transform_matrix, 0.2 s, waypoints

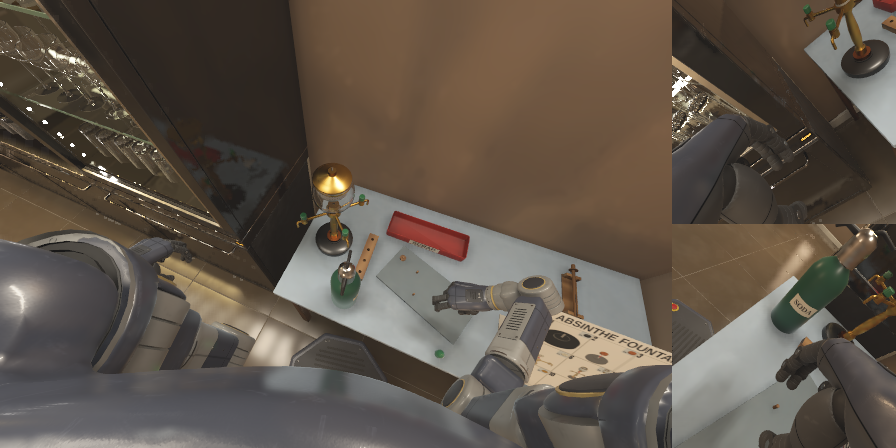R 315 -284 176, 0 1 -100, 3 100 1, 51, tips 15 14 124, 24 80 125, 7 80 126, -10 40 66, -22 39 59. L 233 461 326, 0 0 -100, -98 20 0, 41, tips 15 -19 124, 24 -75 126, 6 -74 126, -10 -40 66, -21 -39 59. Base. Head 12 60. Camera 98 14 936, 49 10 -86, 21 -98 0
right matrix: -1.000 0.025 -0.001 0.315 0.025 1.000 0.006 -0.284 0.001 0.006 -1.000 0.176; gripper: 0.051; thumb: 0.015 0.014 0.124; index: 0.024 0.080 0.125; middle: 0.007 0.080 0.126; ring: -0.010 0.040 0.066; little: -0.022 0.039 0.059
left matrix: -0.196 -0.981 0.004 0.233 -0.981 0.196 -0.003 0.461 0.003 -0.005 -1.000 0.326; gripper: 0.041; thumb: 0.015 -0.019 0.124; index: 0.024 -0.075 0.126; middle: 0.006 -0.074 0.126; ring: -0.010 -0.040 0.066; little: -0.021 -0.039 0.059
base: 0.000 0.000 0.000
head: 0.208 1.042

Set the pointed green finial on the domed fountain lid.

right matrix: -0.997 -0.078 -0.003 0.282 -0.078 0.997 0.006 -0.299 0.003 0.007 -1.000 0.142; thumb: 0.015 0.014 0.125; middle: 0.007 0.080 0.125; little: -0.021 0.039 0.060
left matrix: -0.196 -0.981 0.004 0.233 -0.981 0.196 -0.004 0.461 0.003 -0.005 -1.000 0.326; index: 0.023 -0.075 0.126; ring: -0.010 -0.041 0.066
head: 0.210 1.042
